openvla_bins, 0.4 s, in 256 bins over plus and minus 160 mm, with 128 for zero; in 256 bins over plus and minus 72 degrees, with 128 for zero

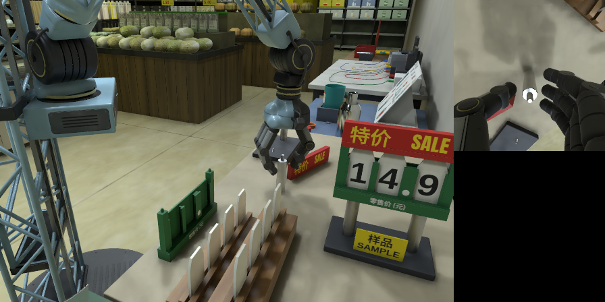R 149 29 879, -1 92 40, -100 3 -9, 42, tips 0 -34 176, 30 31 178, 0 31 178, -30 31 178. Camera 466, 0 -92 -40

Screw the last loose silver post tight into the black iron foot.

128 129 129 128 128 128 60 128 133 128 128 128 128 128 124 128 128 128 128
